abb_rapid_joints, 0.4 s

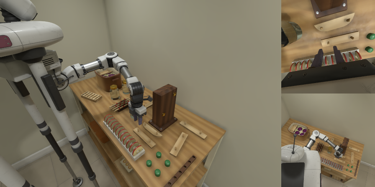R joints 22 97 98 110 86 80 -106, 354 -456 902, 0 0 -100, -42 -91 0, 34. Torso joints 666. Base. Camera -151 -748 1456, 75 40 -53, 44 -90 -4
MoveAbsJ [21.7,97.0,98.1,109.9,85.8,80.1,-106.1], vmax, fine, tool0;
g_MoveTo 34.1;
Set_torso [665.8];
Set_base [0.0,0.0,0.0];

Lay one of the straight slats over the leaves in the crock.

MoveAbsJ [21.6,96.4,98.8,109.9,86.6,79.4,-106.2], vmax, fine, tool0;
Set_base [-0.1,-0.1,0.0];
